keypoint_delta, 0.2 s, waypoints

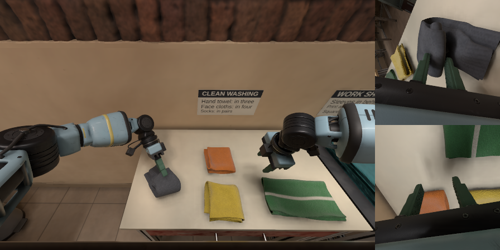R 286 471 291, 0 99 17, 0 17 -99, 55. L -98 542 287, 39 70 -60, -39 71 59, 28. Base. Head 0 44. Camera 1410, 0 69 72, 100 0 0

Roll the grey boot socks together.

R500500499500500501499500501 L498498503494511511504493494 B500500500
